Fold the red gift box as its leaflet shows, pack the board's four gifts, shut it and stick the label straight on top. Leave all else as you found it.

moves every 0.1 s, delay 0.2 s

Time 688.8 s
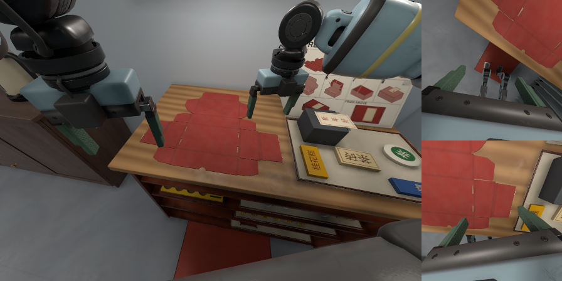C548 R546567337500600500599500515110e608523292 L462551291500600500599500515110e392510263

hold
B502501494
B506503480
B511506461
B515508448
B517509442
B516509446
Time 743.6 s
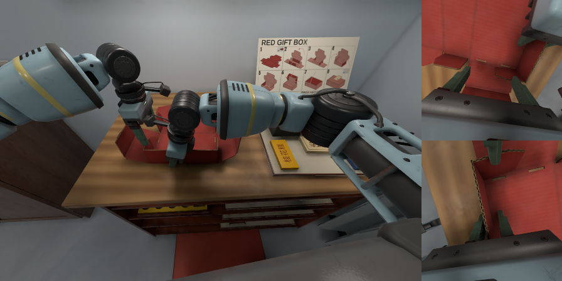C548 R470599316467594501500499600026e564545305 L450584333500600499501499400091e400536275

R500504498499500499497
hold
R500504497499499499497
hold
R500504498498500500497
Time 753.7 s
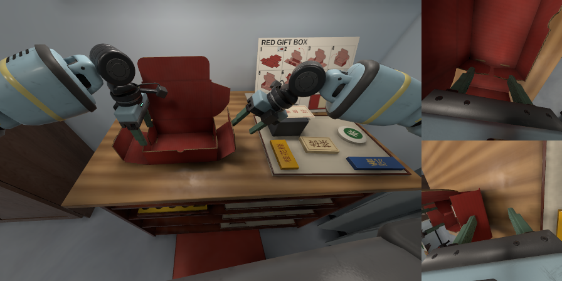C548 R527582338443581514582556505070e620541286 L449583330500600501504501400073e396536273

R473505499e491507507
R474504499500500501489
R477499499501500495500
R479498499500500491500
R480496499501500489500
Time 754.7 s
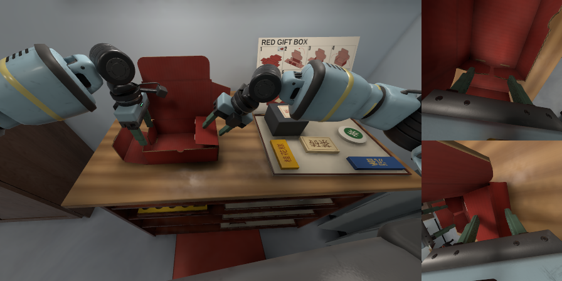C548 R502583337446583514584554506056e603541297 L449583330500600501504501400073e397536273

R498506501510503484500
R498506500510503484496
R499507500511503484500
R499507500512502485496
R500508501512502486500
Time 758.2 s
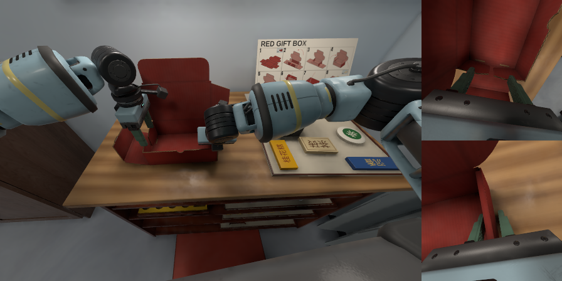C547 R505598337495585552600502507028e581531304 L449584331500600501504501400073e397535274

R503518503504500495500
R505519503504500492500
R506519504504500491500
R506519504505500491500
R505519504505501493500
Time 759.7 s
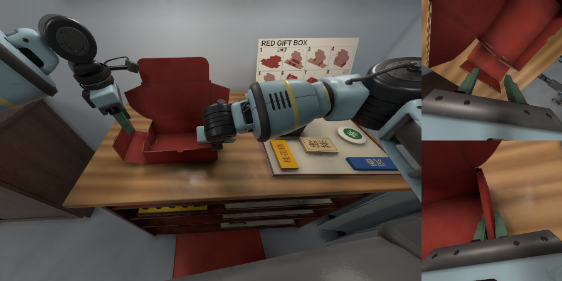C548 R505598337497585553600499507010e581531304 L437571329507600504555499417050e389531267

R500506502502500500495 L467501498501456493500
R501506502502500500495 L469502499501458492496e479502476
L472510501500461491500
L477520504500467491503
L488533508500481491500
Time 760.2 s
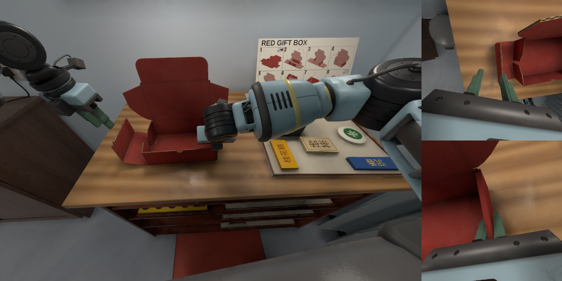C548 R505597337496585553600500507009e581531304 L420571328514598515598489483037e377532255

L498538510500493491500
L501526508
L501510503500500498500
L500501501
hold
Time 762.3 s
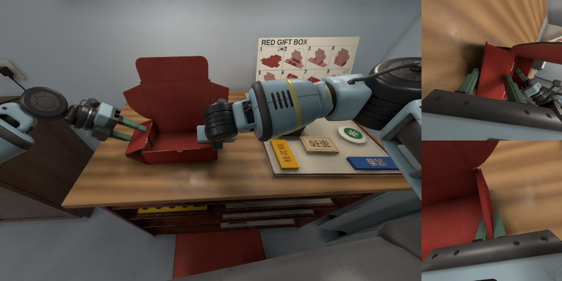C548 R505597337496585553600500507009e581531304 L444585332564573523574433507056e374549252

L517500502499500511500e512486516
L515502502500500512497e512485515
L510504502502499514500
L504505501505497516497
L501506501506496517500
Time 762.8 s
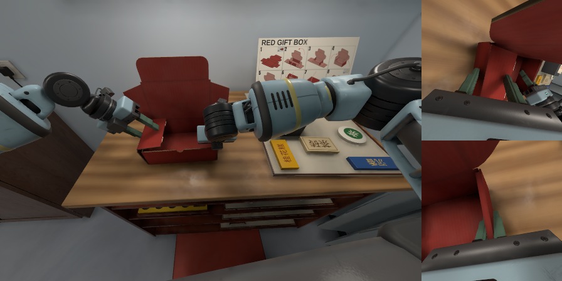C548 R505597337496585553600500507009e581531304 L452584333548585523586449507053e379543259

L500506501507496518496
L499505501508497517500
L499506500509498516496
L498506500510498516500
L499507500510498516497
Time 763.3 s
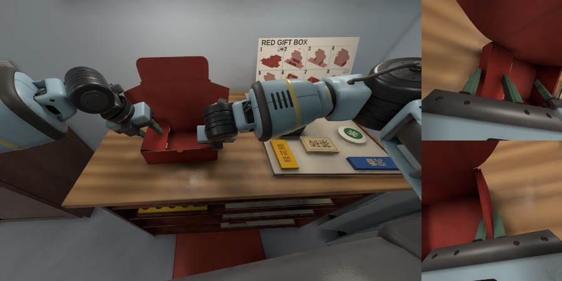C548 R505597337496585553600500507009e581531304 L453586333519592536597477508046e384537263

L498511501508499511500e506496505
R500506502 L498516501506500505500e501502501
L497517500505500503500
L497517500504500503489
L495511501503500502500
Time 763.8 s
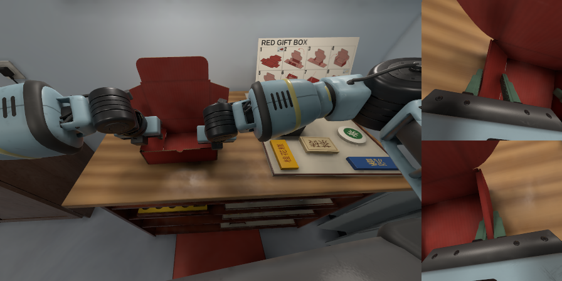C548 R505597338496585553600500507009e581531304 L452590333498586551600498508040e387535266

L495506500501500500490
L492503500500500500489
L493503500499500500490
L494502500499499500490
L496502501499499500493
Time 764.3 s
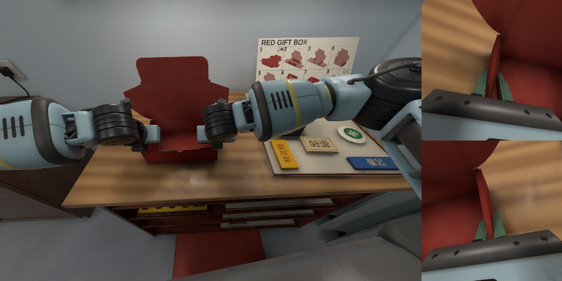C548 R505597338496585553600500507009e581531304 L450594333496583555600500508020e385538265

L497501501500500501493
L498501501500500501494
L499501501500499500495
L499501501500499500500
hold
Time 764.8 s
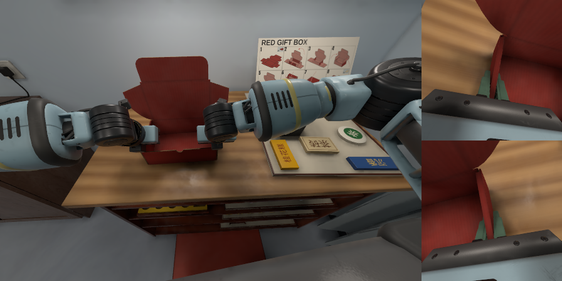C548 R505597338496585553600500507009e581531304 L448595332496584555600500508009e384538264

hold
hold
hold
L499501501500499500508
L499507501
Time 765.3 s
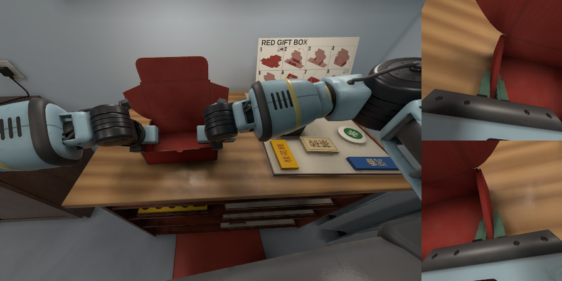C548 R505597338496585553600500507009e581531304 L448595332495584554600500508008e385538264

L499512501
L499517501
L499521501499500500508
L499522501
L499523501498500499519
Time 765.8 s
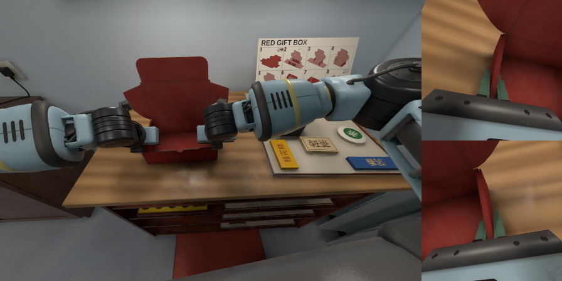C548 R505597338496585553600500507009e581532304 L448596333495583556600500508009e384539264

L499522501500500500500
hold
hold
hold
L497519503503500504500
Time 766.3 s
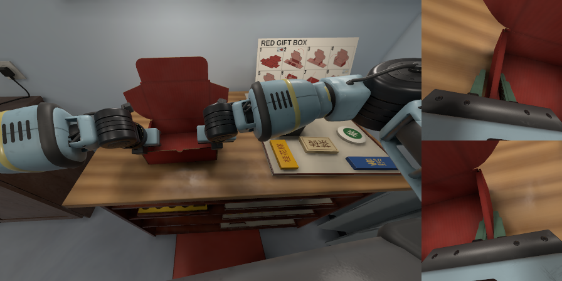C548 R505597338496585553600500507009e581532304 L448598333496585553600500508028e385540265

L495519503503500508500
L494520503502500509500e508503507
L494520502502500509500
L495520503
hold
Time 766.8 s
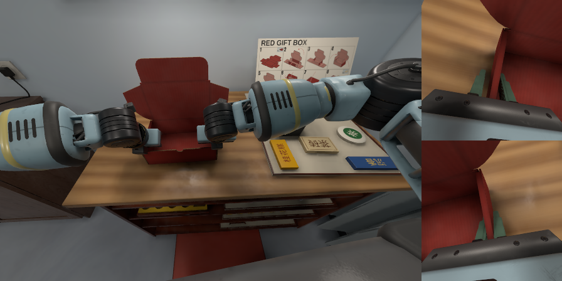C548 R505597338496585553600500507009e581532304 L447598333490585551599507508028e387539267

L497519503
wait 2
R500504503502500500518 L499510504504500499500
R499502504 L501501505504500496500
R498501504 L502493505505500494500
R499497504 L503484505505500493500
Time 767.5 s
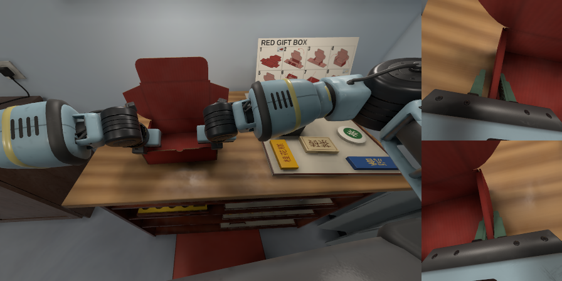C548 R504597338496585553600500507017e581532304 L447598332489585551599508508028e387538267

R500481503e501486498 L503472502503501495500e493488493
R500462502501499500500e503476496 L502463500e497482496
R502453499500498499500e506473494 L499460498e498480496
R508456496499496498500e513476492 L495464494499500500500e495481494
R525466489497488496503e533482487 L485474481496499499500e487486484
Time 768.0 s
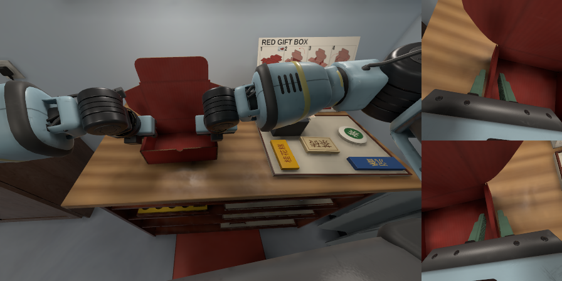C548 R504586339496584554600500508027e581526303 L448584333496584554600500507028e384534263

R545479482493479493510e554490480 L474486466492499499500e477492473
R558488485492474492500e564498473 L469491458491499499500
R562495491491472491510 L467494457490499499500
R563500496491472491500 L467496457490499499500
R565501499491472491510 L466496457490498499500
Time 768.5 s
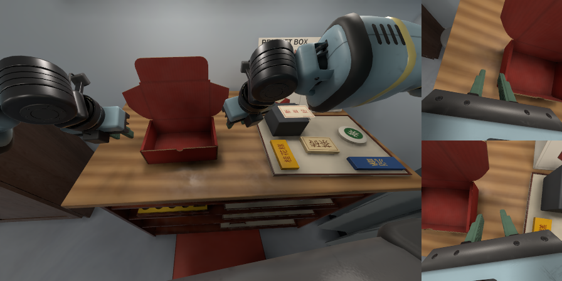C548 R524572332489589544592492540044e602518294 L437574318497589545600499509028e376527253

R565501499491473491500e540511468 L467496456490498499500
R565501500491473490509e533509470 L467496456489499499500
R565501500491473490500e526510474 L466495456489499499500
R565501500491473491510e521510477 L466495456490499499500
R565500500492472491500e516505480 L467495457490499499500
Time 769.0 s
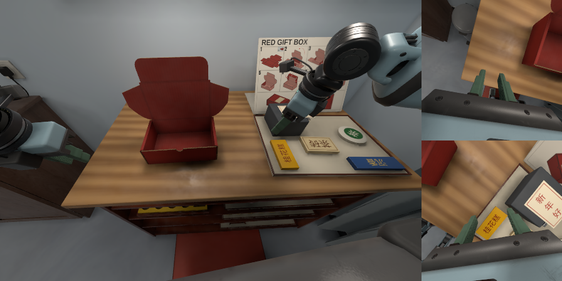C548 R559572331487597522558489581066e627524277 L419571295498596528599499511028e364529231

R565501500492473490507 L467495456489499499500
R560509501492475491500 L466495457490499500500
R552520501493479492500 L466495457490498500500
R534535501496487495500 L467495456489498499500
R515542500498494497500 L469495459490499499500
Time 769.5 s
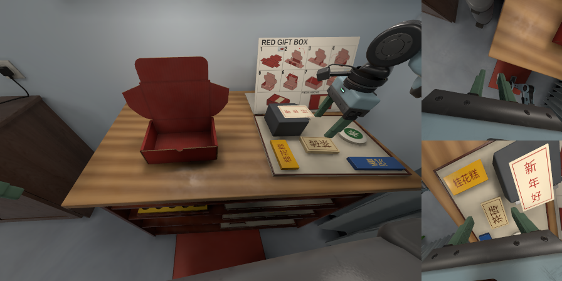C548 R593575331496600503512498599083e636529266 L401568272499599511599500514028e358534207

R504530500 L480497474
L492499491497500500500
R500501501
hold
hold
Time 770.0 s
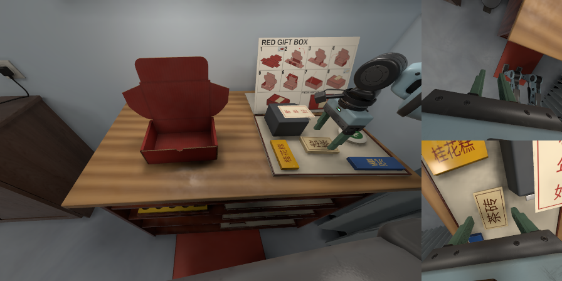C548 R599588331500600500503500600083e637534265 L391566258500600500599500515028e359538193

hold
L500500499
R500500499 L500499499
hold
hold
hold
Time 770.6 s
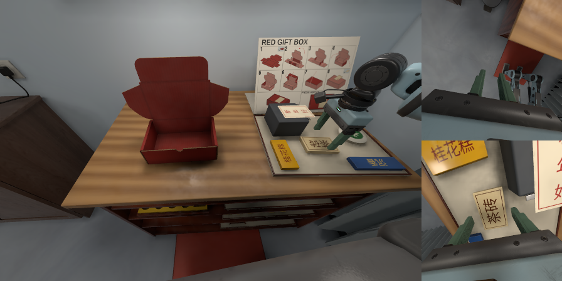C548 R599588331500600500504500600083e637534265 L391566258500600500599500515028e358538193

R503513500500501500500
R505524500
R504524500e502504498
R501516500e501501499
R500508500
R500503500500500500494
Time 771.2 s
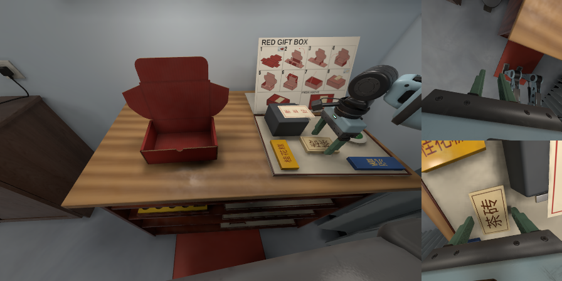C548 R600595331500600499504501600083e638536264 L391566258500600500599500515028e358538193

hold
R500500500500500500494
hold
R500500500500500500494
hold
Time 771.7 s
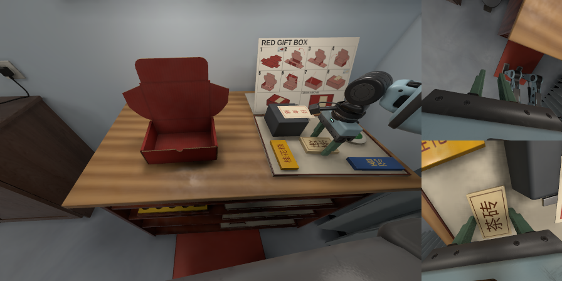C548 R600597331500600500504500600071e638536264 L391566258500600500599500515028e358538193

R500498500
R500486500
R500471500500500500494
R498455500
R493448500e496484503
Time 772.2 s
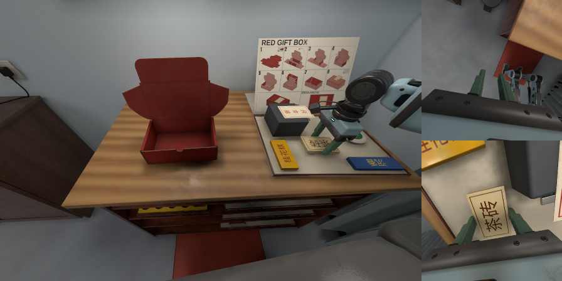C548 R600593331500600500504500600069e638535264 L391566258500600500599500515028e358538193

R474459499e491483511
R453476498500499500500e484486521
R441491498500498500500e479489527
R436497498500497500500e474488530
R436500498e471488530
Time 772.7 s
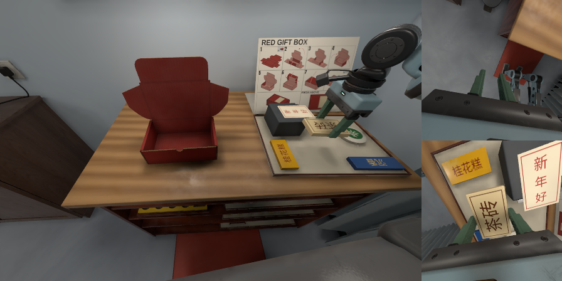C548 R590574331500600500504500600069e634528269 L391566258500600500599500515028e358538193

R436500497500498500500e467490531
R436499498500498501500e464490530
R437500498500498501500e460491529
R437500498500498500500e455491528
R437499498500498500500e454493525
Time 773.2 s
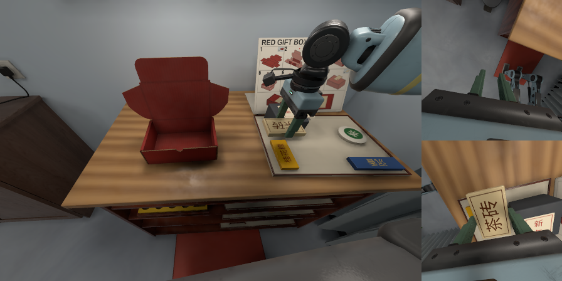C548 R555574330501600500500500600069e617522285 L391566258500600500599500515028e358538193

R436499498500498501500e451493522
R435500498500498501500e447496520
R437500500500498500500e443497517
R436500502501498500500e441499513
R437501504501498501500e439501509
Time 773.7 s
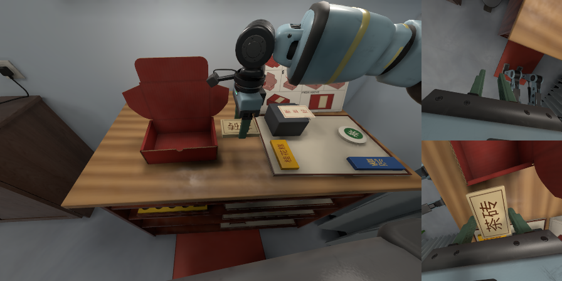C548 R521573329500600499496501600069e591518298 L391566258500600500599500515028e358538193

R437502504500498501500e439503504
R437501505e436504499
R441501505501498500500e439506494
R463501504e460504494
R487500502
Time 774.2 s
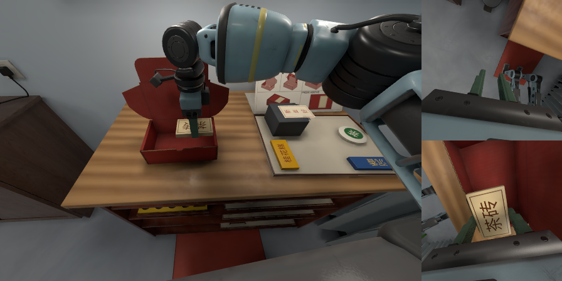C548 R483574331500600499493501600069e551520301 L391566258500600500599500515028e358538193

hold
hold
hold
hold
R501518501
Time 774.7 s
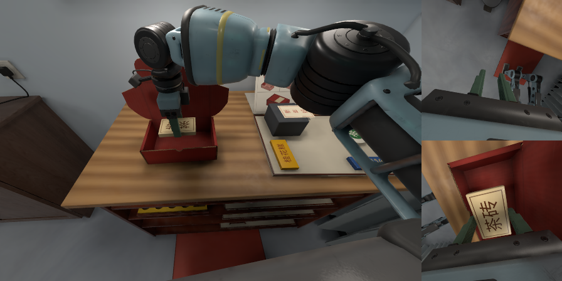C548 R476574331500600500492500600069e547520301 L391566258500600500599500515028e358538193

R502537502
R502547501
R501544501e501522504
R500535500e500517502
R500524500e499510501
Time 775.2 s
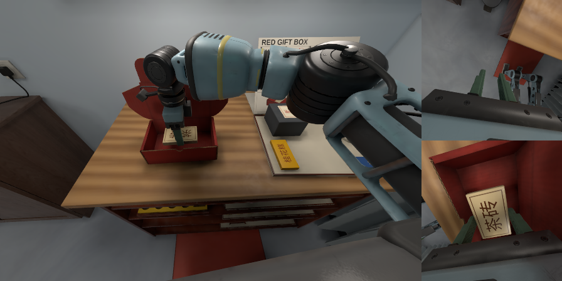C548 R477587332501600500492500600069e548527302 L391566258500600500599500515028e358538193

R500513500500500501500
R500506500500500501513
hold
hold
hold
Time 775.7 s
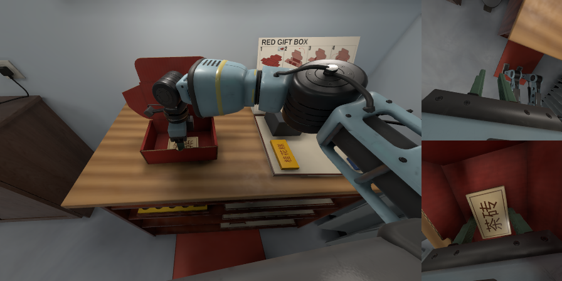C548 R477598332500600500492500600073e547532303 L391566258500600500599500515028e358538193

R500496500
R500479500
R500461500
R502451499500501500500
R509454498500502499500e506474497
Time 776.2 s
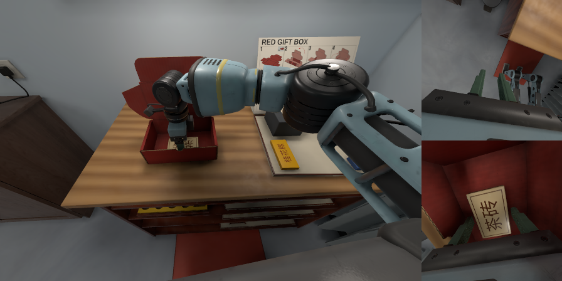C548 R477596332500600500492500600082e548531303 L391566258500600500599500515028e358538193

R529467497500505499500e530478500
R551481494500508500500e553484503
R562491493499511500500e564489500
R565494492499513500500e563492496
R564495492500517500500e563494491
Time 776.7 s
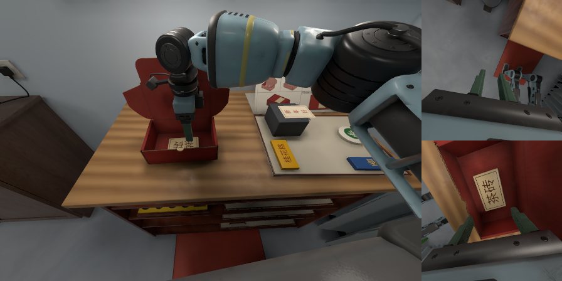C548 R489576331500600501499499600082e561520303 L391566258500600500599500515028e359538193

R564496492500523500496e561495486
R564497492499531499500e558495481
R563498493499539499494
R559498493499543500496
R557498494499545500495
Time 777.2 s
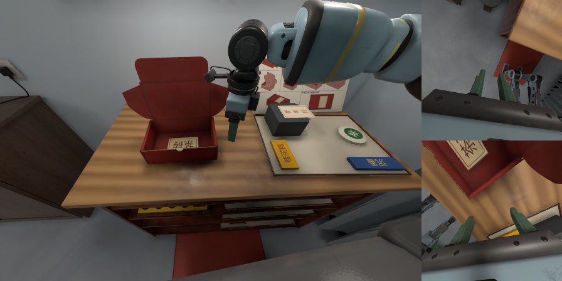C548 R526572326500600501543500590076e600516294 L391566258500600500599500515028e358538193

R555499494499545499500e542501472
R553500494500545499500e539503471
R548508494500541500500e534508473
R541519496500534500500
R526533498500521499500
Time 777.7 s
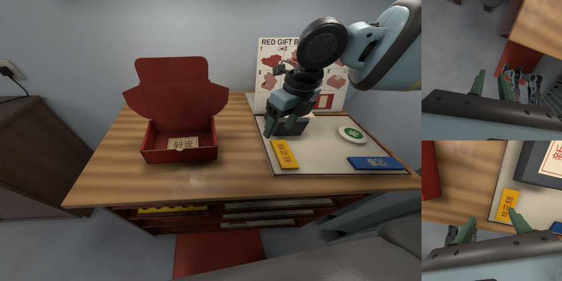C548 R553572323500600500593500537071e619517282 L391566258500600500599500515028e358538193

R511541499500509499497
R502530499499503500497
R500510500
hold
hold
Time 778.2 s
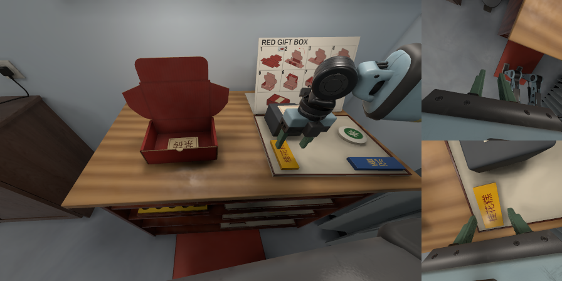C548 R565587321500600500600500502068e627525276 L391566258500600500599500515028e358538193

hold
R500500500
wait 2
R498513500500501500500
R497526500500502500500e498506504
R497525500e498506504
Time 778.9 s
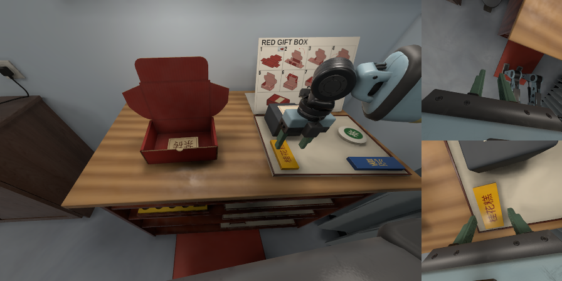C548 R565589321500600500600500502068e627526277 L391566258500600500599500515028e358538193

R499517500e499503502
R500508500e501502500
R500502500501500500494
hold
R500501500500500500494
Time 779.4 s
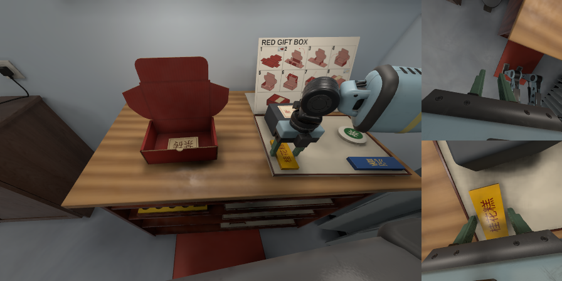C548 R565597321500600500600500500068e626528278 L391566258500600500599500515028e358539193

R500500500500500500494
R500500500500500500494
R500500500500500500494
hold
hold
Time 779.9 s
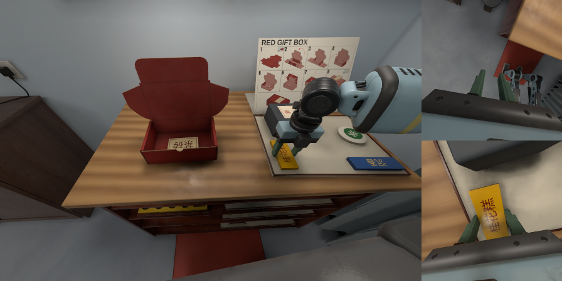C548 R565598321500600500600500500054e627528278 L391566258500600500599500515028e358538193

R500498500500500500494
R500487500
R500473500
R499458500
R496450500500497500500e496480498
R481459502500486500500
R463473504500473499500
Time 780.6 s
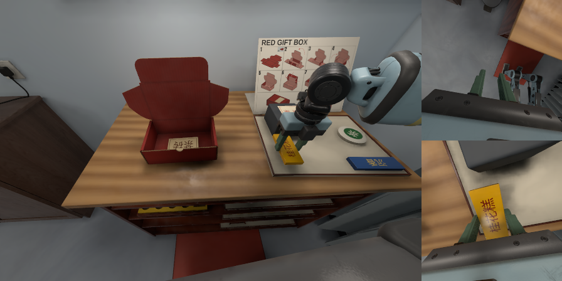C548 R564587321500600500600500500054e627525277 L391566258500600500599500515028e358538193

R449487505499464499500
R443496505499460500500e457489530
R442500506500458501500
R441500506500458501500
R441500506500460500500
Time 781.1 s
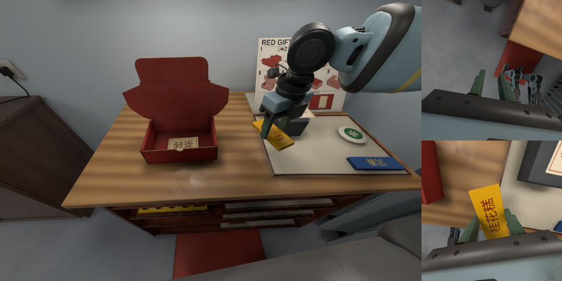C548 R541573324501600499583500556054e607516290 L391566258500600500599500515028e358538193

R440500507501462500500e448500520
R440500507501467501500e446500516
R440500507500472501500e444503513
R440501508500477501500e441504509
R440502509501480500500e439507505
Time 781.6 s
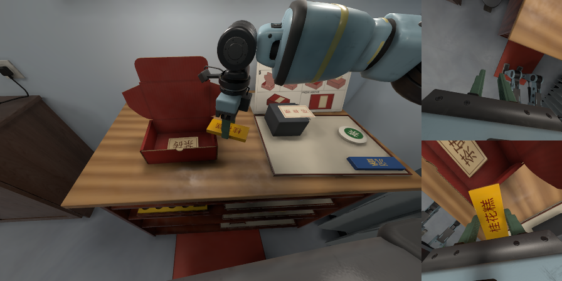C548 R512573327501600500533500594054e584516300 L391566258500600500599500515028e358538193

R440502509501481500500e438509500
R444501508500483501500e440507495
R466501505500490501500e464505495
R489500503
hold
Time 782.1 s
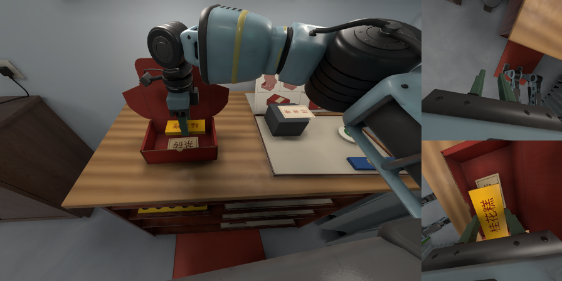C548 R480574331500600499495501600054e551520301 L391566258500600500599500515028e359538193

hold
hold
hold
R501517500
R501534501
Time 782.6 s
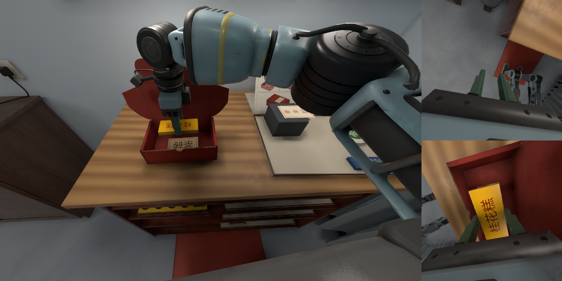C548 R477574332500600500492500600054e548521301 L391566258500600500599500515028e359538193

R500542501
R500539500e500516503
R500530499e499512502
R500517500
R499508500
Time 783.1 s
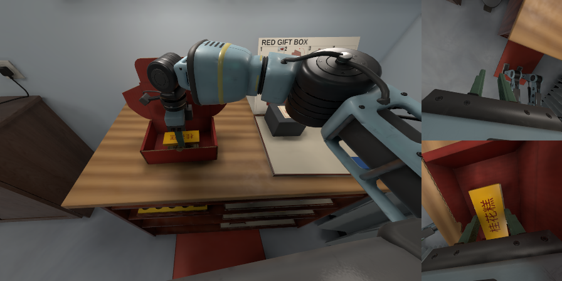C548 R477590332500600499492501600054e548528302 L391566258500600500599500515028e358538193

R500504500500500500513
hold
hold
hold
R500497500
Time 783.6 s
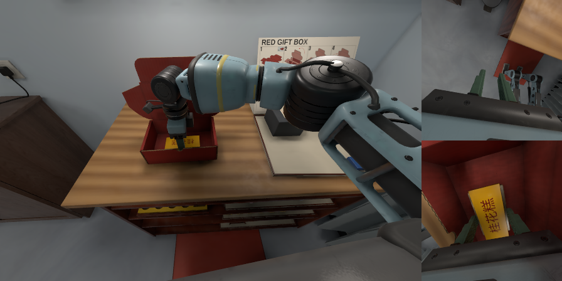C548 R477595332500600500492500600067e548531303 L391566258500600500599500515028e358538193

R500483500
R500467500
R503460500
R508462499500501500500e509477497
R528472498500505500500
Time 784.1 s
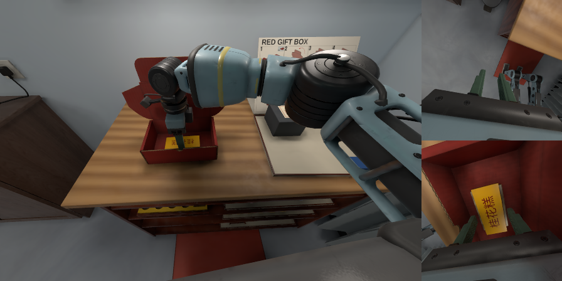C548 R477588332500600500492500600067e548528302 L391566258500600500599500515028e358538193

R550483497500508500500
R563491496500510500500e563490501
R564493496500511500500e563492496
R563495496499512499500e560496492
R564496498499514499505e558497488
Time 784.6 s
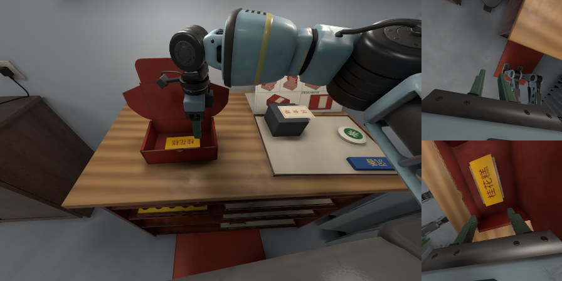C548 R495575331499600500502500600067e567519303 L391566258500600500599500515028e358538193

R564498502499516499500e556498484
R564498504500517500508e551500482
R564499506500518500500
R563499507500519499504
R562500508499520499500
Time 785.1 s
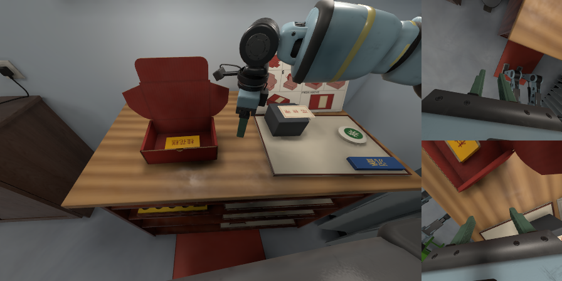C548 R529573331500600500529500596076e598517295 L391566258500600500599500515028e358538193

R562499508499520500505e537505475
R562499508500520500500e534504474
R563499508500520499504e531505474
R563500508500520499500
R563499508500520500504
